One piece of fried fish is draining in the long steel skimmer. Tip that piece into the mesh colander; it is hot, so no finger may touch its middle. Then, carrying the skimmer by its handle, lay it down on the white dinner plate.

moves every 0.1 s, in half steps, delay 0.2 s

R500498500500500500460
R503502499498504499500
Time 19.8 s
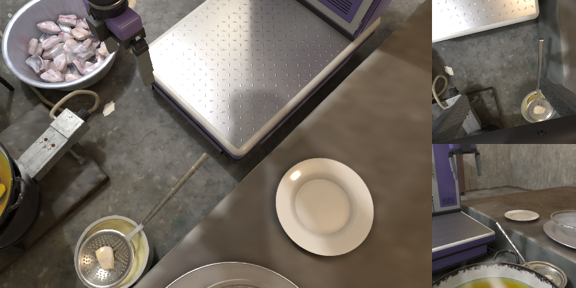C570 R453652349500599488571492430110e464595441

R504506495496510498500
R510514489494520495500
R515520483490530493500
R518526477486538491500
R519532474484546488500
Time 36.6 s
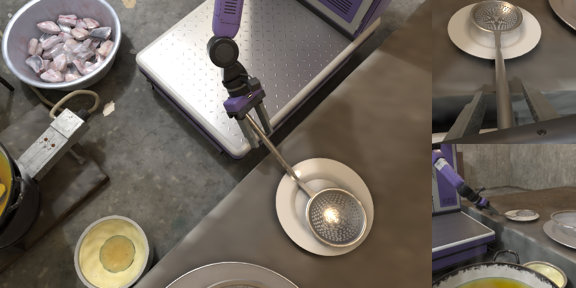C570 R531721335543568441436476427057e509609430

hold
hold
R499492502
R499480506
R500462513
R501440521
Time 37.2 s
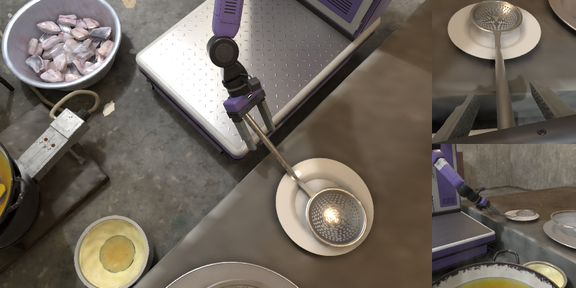C570 R530721335543568440436476427080e509609430

R504422524
R506408525
R508408524500500500500e536444549
R510414520e536448540
R509432513e525458530
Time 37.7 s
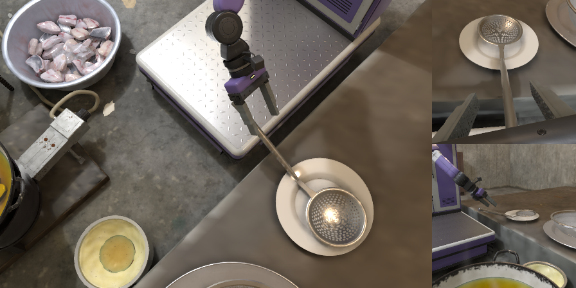C570 R531703341542569441437476427080e515599442

R507452508
R505472504
hold
hold
R501498498
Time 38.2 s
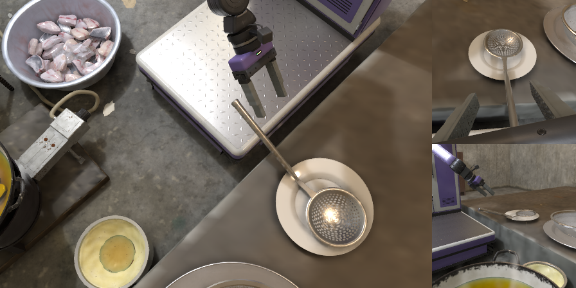C570 R533688344542569441437476427080e522588450

hold
R500498500
hold
hold
hold
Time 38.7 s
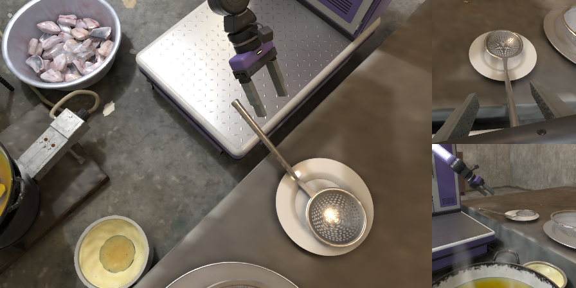C570 R533687344543568441437476427080e522588450

hold
hold
hold
hold
hold
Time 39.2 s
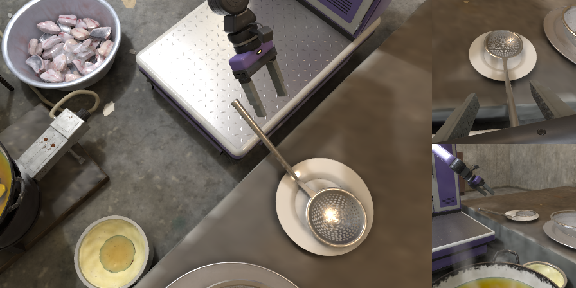C570 R533687344542568441437476427080e522588450

done
